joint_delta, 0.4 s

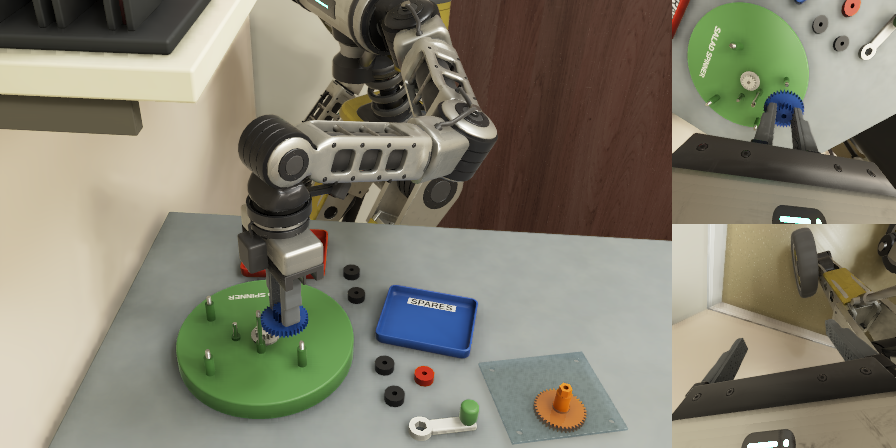R joints -42 9 -1 83 9 -41 0, 42 -271 459, 0 0 -100, 0 100 0, 110. L joints 68 70 -47 67 -106 108 -6, 431 558 974, 0 0 -100, -5 100 0, 22. Torso joints 377. Base. Camera 660 1136 1532, -37 -73 -58, -89 45 0

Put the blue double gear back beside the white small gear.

L516436481563505517366478
